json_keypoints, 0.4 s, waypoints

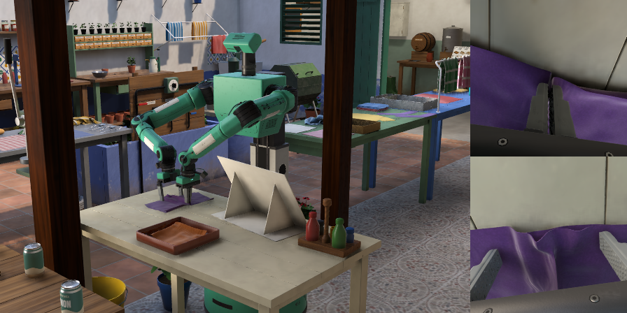R 526 -94 19, 0 13 -99, -100 3 0, 110. L 536 25 24, -1 -6 -100, 100 -4 -1, 3. Base. Camera 2434 1944 887, -74 -63 -24, -65 76 -1
{"right": {"points": [525.8, -110.5, 138.2, 590.8, -96.7, 19.0, 460.9, -92.2, 19.6]}, "left": {"points": [537.2, 32.5, 144.0, 547.7, 24.6, 24.2, 524.4, 25.4, 24.3]}, "base": [0.0, 0.0, 0.000]}

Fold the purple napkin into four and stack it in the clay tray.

{"right": {"points": [530.0, -110.1, 153.7, 571.6, -94.4, 34.3, 486.1, -92.2, 35.5]}, "left": {"points": [537.0, 32.5, 143.5, 548.7, 24.6, 23.7, 523.1, 25.5, 23.9]}}
